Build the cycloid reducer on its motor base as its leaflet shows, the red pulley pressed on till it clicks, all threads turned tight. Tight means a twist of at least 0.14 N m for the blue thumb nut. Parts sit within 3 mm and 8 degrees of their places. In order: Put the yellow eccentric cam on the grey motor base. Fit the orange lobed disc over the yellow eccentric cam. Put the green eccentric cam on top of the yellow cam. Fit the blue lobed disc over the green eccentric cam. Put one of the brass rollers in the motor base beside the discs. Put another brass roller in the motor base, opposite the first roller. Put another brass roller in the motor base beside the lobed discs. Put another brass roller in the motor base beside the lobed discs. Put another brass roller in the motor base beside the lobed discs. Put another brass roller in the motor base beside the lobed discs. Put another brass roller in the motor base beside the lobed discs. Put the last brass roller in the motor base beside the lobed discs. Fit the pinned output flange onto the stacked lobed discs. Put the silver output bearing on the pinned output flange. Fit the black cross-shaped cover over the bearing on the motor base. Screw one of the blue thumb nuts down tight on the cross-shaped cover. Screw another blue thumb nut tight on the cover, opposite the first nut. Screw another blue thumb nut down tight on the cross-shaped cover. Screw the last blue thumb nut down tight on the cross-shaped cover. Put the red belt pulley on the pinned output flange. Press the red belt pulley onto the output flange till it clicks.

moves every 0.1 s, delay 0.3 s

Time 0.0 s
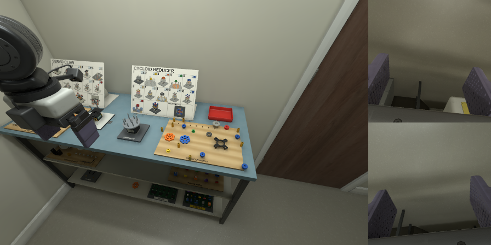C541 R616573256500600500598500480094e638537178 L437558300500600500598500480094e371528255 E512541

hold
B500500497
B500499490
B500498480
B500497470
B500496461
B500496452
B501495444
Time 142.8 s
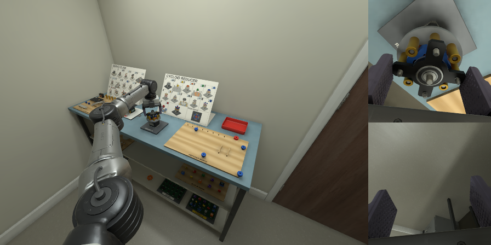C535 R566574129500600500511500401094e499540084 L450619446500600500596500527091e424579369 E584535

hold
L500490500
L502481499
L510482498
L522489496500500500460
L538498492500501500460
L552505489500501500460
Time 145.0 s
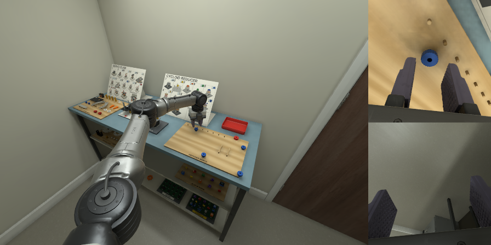C535 R566574129500600500511500401094e499540084 L520631432500600500597500523035e459577378 E584535

L500517500
L500519500
L500516500
L500509500
hold
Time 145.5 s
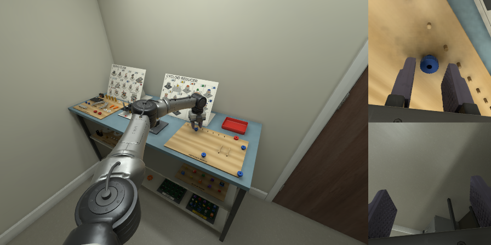C535 R566574129500600500511500401094e499540084 L520636432500600500597500523035e459578378 E584535

L500500500
L500500500500500500484
hold
hold
hold
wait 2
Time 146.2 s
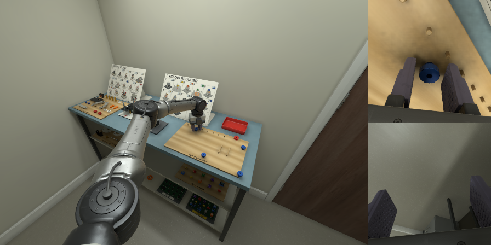C535 R566574129500600500511500401094e499540084 L520639432500600500597500523035e460578378 E584535

hold
L500500500500500500493
L500500500500500500504
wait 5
L499489500500498500500
L497477500500493500500
L486468502500483500500
L472464503500472500500
Re501500500 L458469504500461500500e465501495
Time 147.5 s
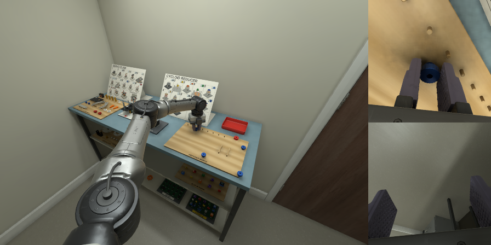C535 R566574129500600500511500401094e499540084 L520637432500600500597500524024e459578378 E584535

L450477505499454500500
L447483504499451500500
L447485505500449500500
L447486505500448500500e466502489
Re499497501 L447486505500449500500e470503489
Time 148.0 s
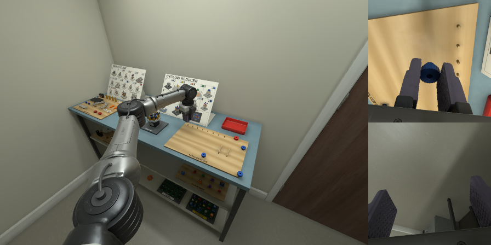C535 R566575129500600500511500401094e499540084 L500620433500600500560500580024e440577375 E584535

L447486505500450500500e472502489
L446487505500453501500e474500488
L448489505499461501500
L454493504500469500500
L469501503500480500500
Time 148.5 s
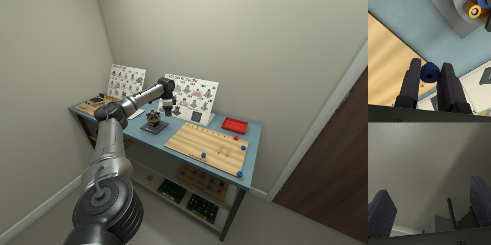C535 R566575129500600500511500401094e499540084 L474613436501600500478500597024e426578370 E584535

L484507501500490500500
L494506501
hold
hold
hold
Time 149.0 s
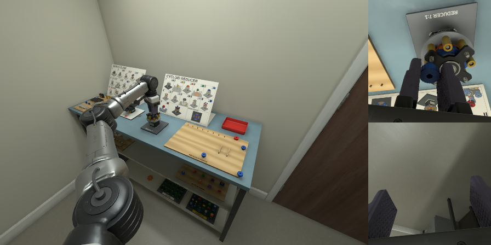C535 R566575129500600500511500401094e499540084 L453611438500600500433500574024e417578365 E584535

L501504499500500500505
L501507499500504500500
L500506500500524500500
L500502501500546500500
L500501500500556500500
